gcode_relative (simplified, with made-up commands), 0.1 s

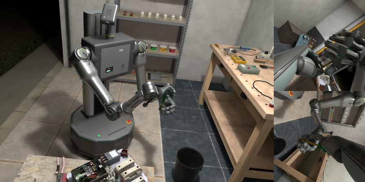R 658 83 276, 60 62 -50, -76 64 -11, 0, tips 77 114 95, 28 96 125, 5 100 132, -15 93 126, -38 82 108. L 610 43 209, 9 -100 0, -100 -9 3, 2, tips 17 -46 148, 28 -65 149, 7 -65 149, -12 -51 67, -26 -50 61. Camera 1314 -893 1015, -61 60 -51, 65 75 10

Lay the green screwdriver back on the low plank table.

T1 G91 G1 X-0.7 Y-1.0 Z1.0
T2 G91 G1 X0.0 Y0.0 Z0.0 A0.0 B0.0 C0.0 S0.0
